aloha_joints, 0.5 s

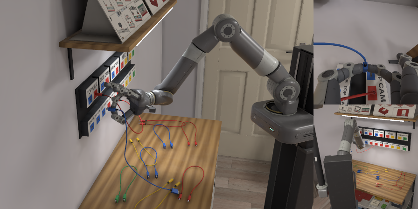R joints 20 41 0 105 -21 -80 45, 823 -93 1194, 94 33 6, -6 0 100, 5, tips 0 -17 157, 30 95 177, 0 11 160, -30 95 176. Torso joints 826. Base. Camera 1164 1232 1852, -34 -84 -42, -93 37 1
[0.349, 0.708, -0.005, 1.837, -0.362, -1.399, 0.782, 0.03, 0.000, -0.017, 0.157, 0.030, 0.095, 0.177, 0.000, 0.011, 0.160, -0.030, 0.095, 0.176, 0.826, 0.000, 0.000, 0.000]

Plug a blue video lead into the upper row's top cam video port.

[0.349, 0.727, -0.010, 1.790, -0.377, -1.372, 0.797, 0.00, 0.000, -0.005, 0.151, 0.030, 0.090, 0.179, 0.000, -0.009, 0.148, -0.030, 0.088, 0.179, 0.826, 0.000, 0.000, 0.000]
